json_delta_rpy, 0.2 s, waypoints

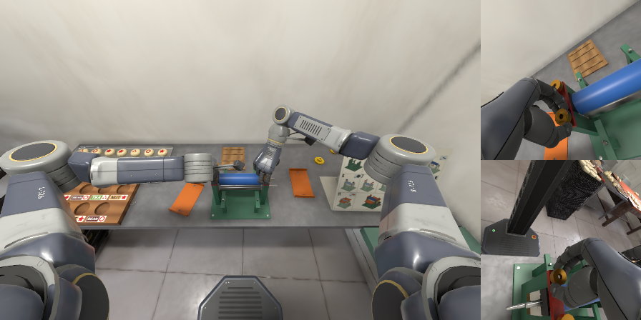R 473 -102 1020, 0 0 -100, -85 53 0, 18, tips 15 31 124, 23 65 125, 6 64 125, -10 40 62, -21 40 56. L 469 104 1020, -1 1 -100, -99 -14 0, 19, tips 16 -31 124, 24 -65 125, 6 -65 125, -10 -40 62, -21 -39 56. Base. Head 0 48. Camera 114 1 1528, 67 0 -75, 0 -100 0

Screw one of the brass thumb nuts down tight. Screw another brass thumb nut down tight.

{"right": {"position": {"x": -0.8, "y": -1.7, "z": 0.4}, "rotation": {"roll": -0.1, "pitch": 0.1, "yaw": -37.8}, "grip": 0.04, "thumb": {"thumb_x": 3.0, "thumb_y": 25.0, "thumb_z": -9.0}, "index": {"index_x": -2.0, "index_y": -14.2, "index_z": -4.7}, "middle": {"middle_x": -0.3, "middle_y": -13.3, "middle_z": -5.7}, "ring": {"ring_x": 0.1, "ring_y": 0.8, "ring_z": -4.3}, "little": {"little_x": 0.0, "little_y": 0.0, "little_z": -2.0}}, "left": {"position": {"x": 0.2, "y": 1.0, "z": 0.3}, "rotation": {"roll": -0.4, "pitch": 0.2, "yaw": -37.7}, "grip": 0.04, "thumb": {"thumb_x": -0.2, "thumb_y": -16.3, "thumb_z": -5.1}, "index": {"index_x": -1.4, "index_y": 7.6, "index_z": -1.9}, "middle": {"middle_x": 0.1, "middle_y": 10.0, "middle_z": -3.0}, "ring": {"ring_x": 0.1, "ring_y": -0.9, "ring_z": -4.4}, "little": {"little_x": -0.1, "little_y": -0.5, "little_z": -3.0}}, "base": {"forward": 0.5, "left": -0.3, "turn_left": 0.0}}
